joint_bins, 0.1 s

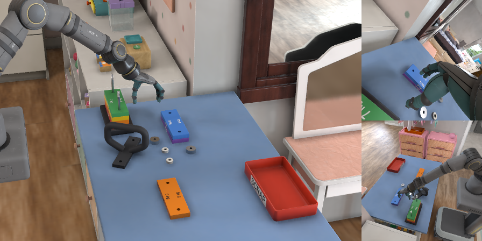R joints -40 46 -18 88 -20 16 49, 575 219 103, 0 0 -100, 100 0 0, 67, tips 13 -1 104, 20 79 105, 6 79 105. Torso joints 553. Base. Camera 202 -1485 1081, 24 82 -52, 96 -27 2

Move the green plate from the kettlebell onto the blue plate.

110 122 118 138 126 129 139 213 128 128 128 128 128 128 128 128 128 128 128 128 128
